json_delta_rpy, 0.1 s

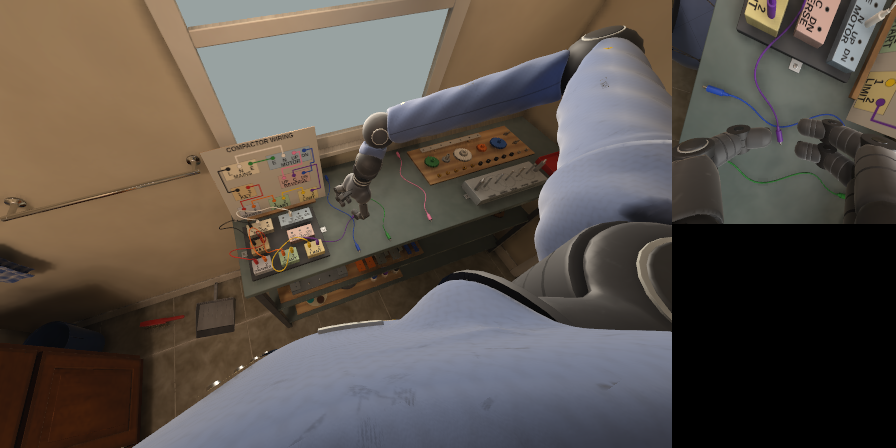R 615 -254 968, 13 13 -98, 94 31 17, 28, tips 0 -26 159, 15 25 160, -15 24 160. Base. Head -19 58. Camera 122 -30 1734, 49 -17 -85, -33 -94 0

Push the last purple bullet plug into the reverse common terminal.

{"arm": {"position": {"x": 4.1, "y": -7.5, "z": -11.9}, "rotation": {"roll": -2.7, "pitch": 1.5, "yaw": 2.4}}}
